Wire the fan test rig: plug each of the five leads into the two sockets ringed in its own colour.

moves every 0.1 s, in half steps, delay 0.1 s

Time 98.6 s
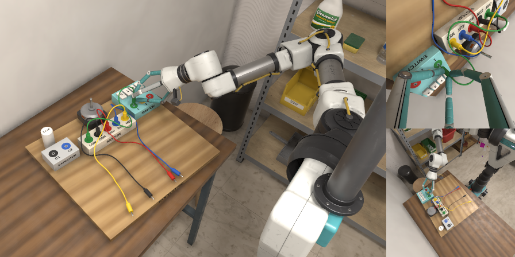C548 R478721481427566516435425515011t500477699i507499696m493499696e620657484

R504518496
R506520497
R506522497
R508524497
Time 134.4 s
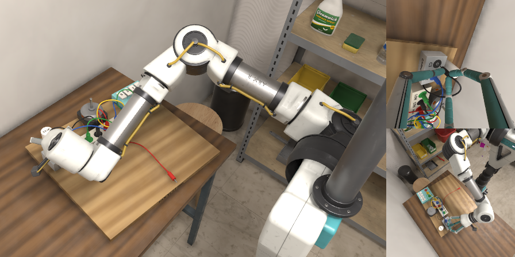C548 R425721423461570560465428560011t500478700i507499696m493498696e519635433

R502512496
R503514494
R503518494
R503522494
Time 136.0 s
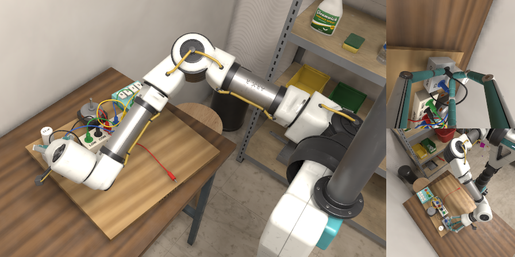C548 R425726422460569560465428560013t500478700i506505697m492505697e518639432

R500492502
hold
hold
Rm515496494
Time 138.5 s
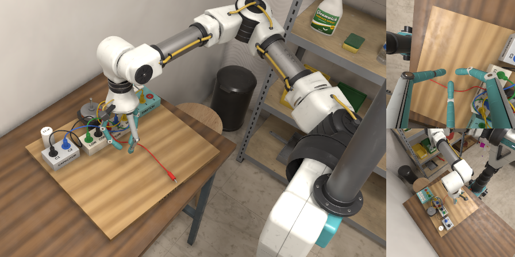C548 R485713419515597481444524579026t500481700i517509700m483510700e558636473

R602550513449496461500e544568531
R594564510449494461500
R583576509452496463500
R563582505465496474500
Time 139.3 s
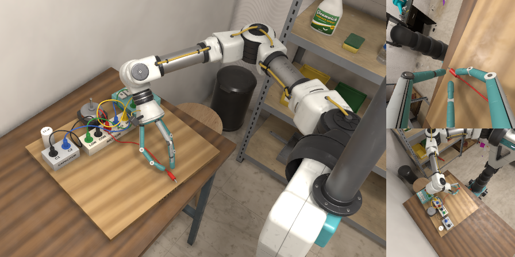C548 R512734420543571444456571556026t500481700i517509700m483510700e567657478

R500500498500500500500
hold
hold
R502514496t500504500i497498500m503498500
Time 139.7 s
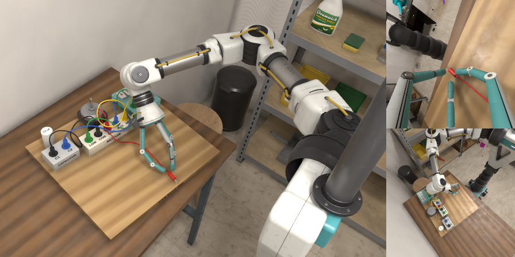C548 R512734420543571444456571555026t500481700i517509700m483510700e566657478

R501530494502498500500t500505498i494497498m506496498
R501538494t500515495i481489493m518489493
R502532496t500502499i497498499m503498499
R502520498t500507498i491495497m509495497e494506497
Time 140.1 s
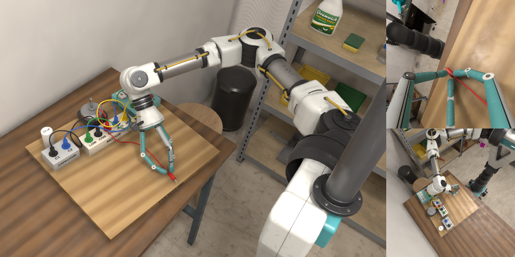C548 R512739420544571445456571555001t500492696i506502696m493502696e565660478

Rt500494503i508507504m493506504
Rt500494503i508509504m492508504
Rt500494503i509510504m491509504
Rt500496502i508509504m492509504
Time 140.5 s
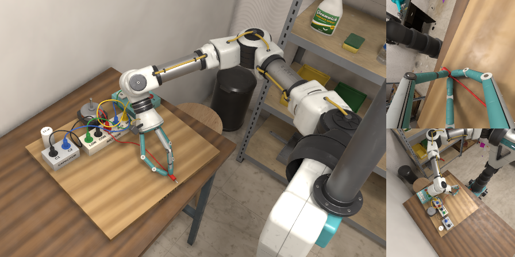C548 R512740420544571445456571555010t500485700i509503698m491503698e565659477

Rt500490499i484493492m516493492
Rt500491499i479491491m521491491
Rt500495499i481493491m519492491
Ri482498493m518497493
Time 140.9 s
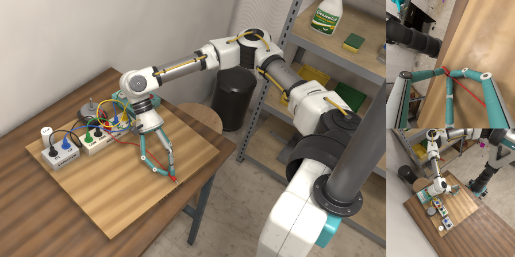C548 R512741420544571445456571555013t500475700i507498696m494498696e565660477

Rt500501500i483500494m517499494
hold
Ri483499494
hold
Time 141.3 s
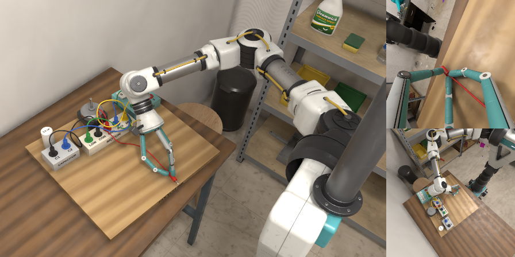C548 R512741420544571445456571556012t500476700i507499696m493499696e565659478

hold
hold
R498474502
R497450510502498504500
R495426523512494519500
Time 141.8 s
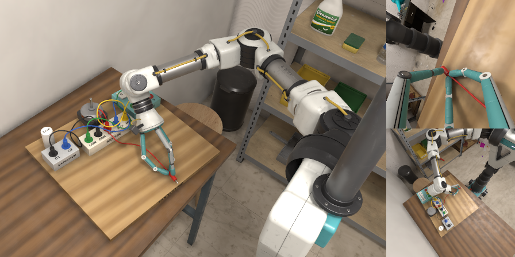C548 R511738421544571445455570556012t500476700i507499696m493499696e566658478

R494418533520488534500
R493416543527484543500
R492422553529482547500
R489430560530482549500e572450518
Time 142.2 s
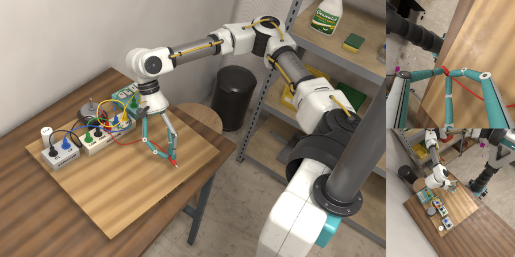C548 R509725429529587460437549560012t500476700i507499696m493499696e576648482

R487436564530482549500e576458516
R488442568531482547500e582466515
R488446570531482547500
R488452572532482549500
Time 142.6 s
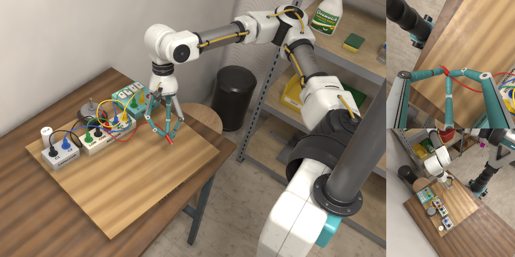C548 R505714445502598482419512557012t500476700i507499696m494499696e589641484

R488456574530482549500
R487462578530482549500
R487468580530482549500
R487474580532482549500
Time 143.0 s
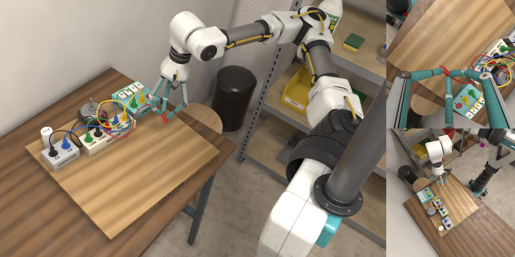C548 R501709458477597496415482549012t500476700i507499696m494499696e606642485

R485478580532482549500
R485484582532482549500
R485492584530482549500
R486502586530482549500
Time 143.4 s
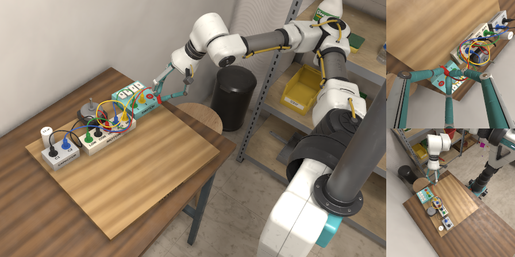C548 R496705474449586509420449533012t500476700i507499696m494499696e623649484

R486512586530484549500
R483534584524488538500
R483552580517492524500
R484564558
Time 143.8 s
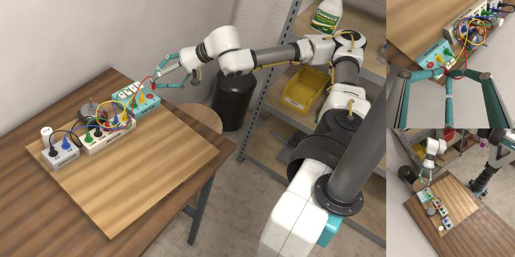C548 R492710490430570516433428517012t500476700i507499696m494499696e634654481

R490564533e498512500
R495542513e498506500
R500520502
hold
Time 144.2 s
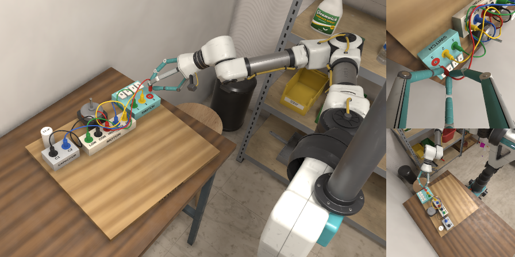C548 R491718495429568516434427516012t500476700i507499696m494499696e633656481

R500498496500500502500
R500496496
hold
hold
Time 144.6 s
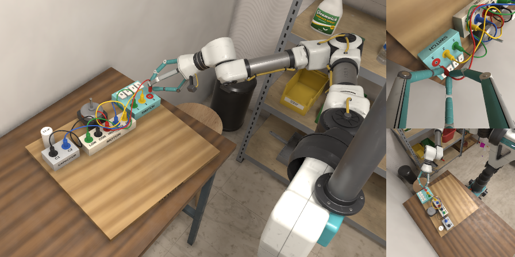C548 R491718495428567516434426516012t500476700i507499696m494499696e634656481

R502506498502500502500
R502512496504500504500
R502516496
R502512496
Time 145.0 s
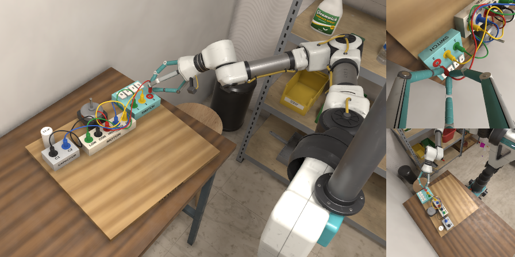C548 R491720495427566517435425515012t500476700i507499696m494499696e634657480

R502514496
R504516496
R506520495
R506522495
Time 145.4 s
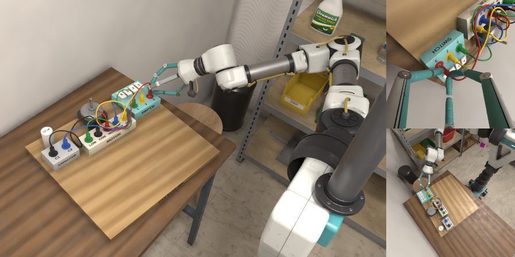C548 R491723495427566518436425514012t500476700i507500696m494500696e634658480

R508528495
R508530497
R508530497
R508532497
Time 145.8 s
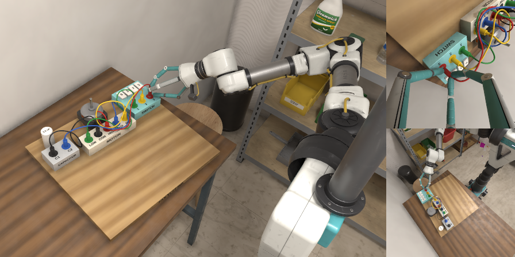C548 R492725494426565518436424514014t500476700i507505696m494505697e635659480

R506532499
R506534499
R506534499
hold
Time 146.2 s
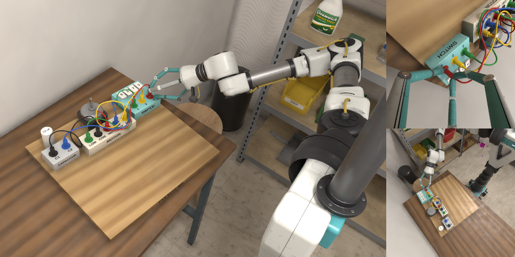C548 R493727494425564518437423513020t500476700i507510697m493511697e635659480

R500518500
R496506500m515488494
R492492501
R494488501
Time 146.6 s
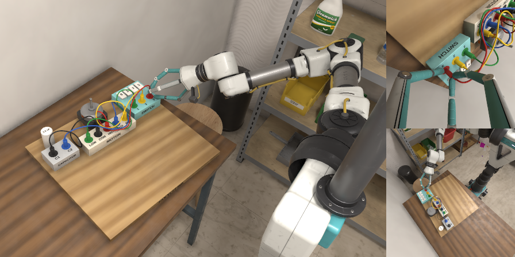C548 R492726494426565518436424514014t500476700i507505697m493505697e635659480

hold
R498494498
hold
hold
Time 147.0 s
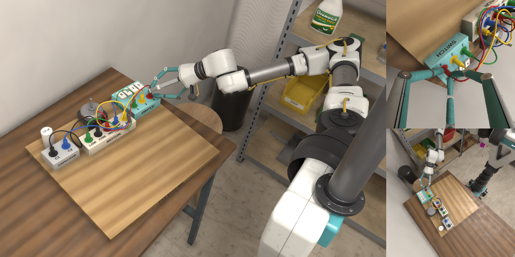C548 R492726495427566517436425515012t500476700i507502696m493502697e634659480

hold
R502496498i517512503m483512503
R504492498t500494500i525517503m475517503
R506484497t500492500i529519503m471518503
R509474495i510506501m490505501
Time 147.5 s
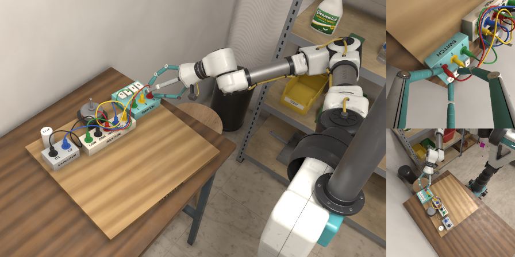C548 R492725495427566518436425515054t500470700i530518700m470518700e635659480

R509444491t500498500i498498500m502498500
R511412487i494496500m506496500
R518390480
R529386471
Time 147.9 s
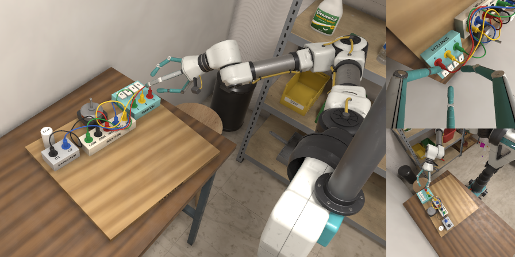C548 R495710493427566518436425515051t500468700i528516700m472516700e639655479

R541398457
R551412450
R551434450
R545452455
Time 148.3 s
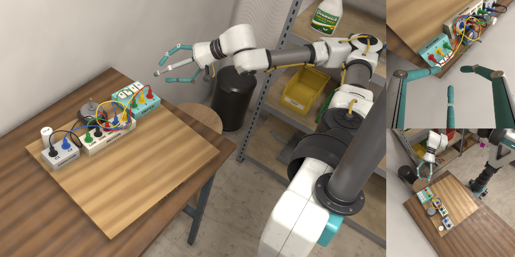C548 R502696486427566518436425515051t500468700i528516700m472516700e647652475

R529474469
hold
hold
hold
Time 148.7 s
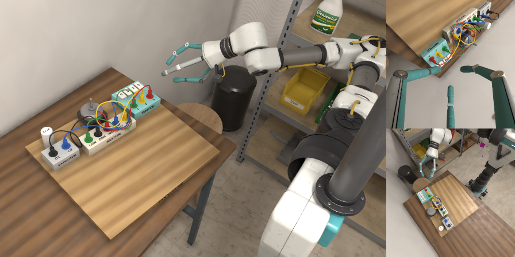C548 R506693482427566518436425515051t500468700i528516700m472516700e650651474

hold
hold
hold
hold
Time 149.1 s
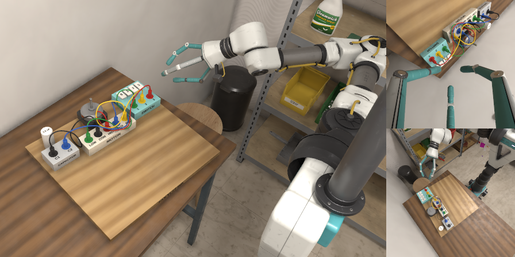C548 R506693482427566518436425515051t500468700i528516700m472516700e650651474

hold
hold
hold
hold
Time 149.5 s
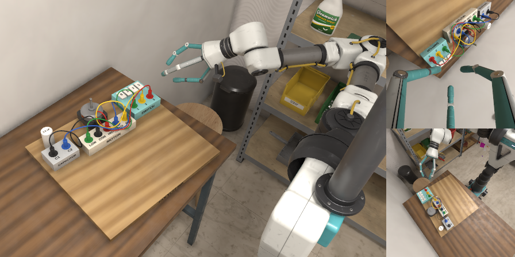C548 R506693482427566518436425515051t500468700i528516700m472516700e650651474

done
